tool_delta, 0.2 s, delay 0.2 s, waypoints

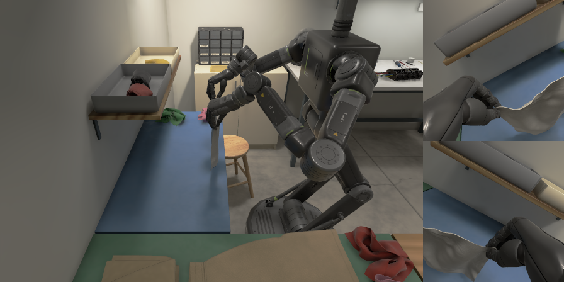R 15 476 1051, -14 97 -22, -99 -15 1, 0, tips 15 41 125, 22 52 126, 4 51 126, -13 47 122, -28 49 109. L 15 476 852, -14 97 22, 99 15 0, 0, tips 13 -40 126, 21 -51 126, 4 -50 126, -13 -47 121, -28 -49 109. Base. Camera 1538, 0 55 84, 100 0 0

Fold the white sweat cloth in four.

R500500501500501500500t501518493i498490496m500495498r500500500l500501500 L500500500t503481493i499512495m500504497r500500500l500500500 B500500500
